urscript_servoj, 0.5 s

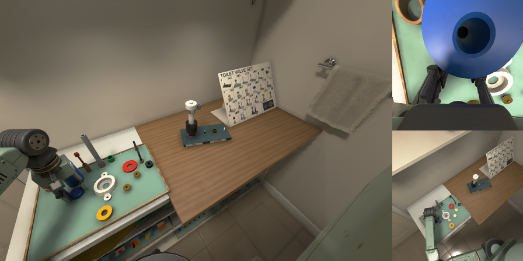R joints -74 94 85 104 85 94 138, 687 186 830, 0 0 -100, 21 -98 0, 42. Torso joints 603. Base. Camera 228 -44 1342, 65 -40 -64, -52 -85 0
servoj([-1.2907, 1.6398, 1.4861, 1.8113, 1.4854, 1.6357, 2.4039])
rq_move(165)
set_torso([0.603])
set_base([0.000, 0.000, 0.0000])

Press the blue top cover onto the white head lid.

servoj([-1.2895, 1.6580, 1.4647, 1.8053, 1.4631, 1.6524, 2.4054])
rq_move(188)
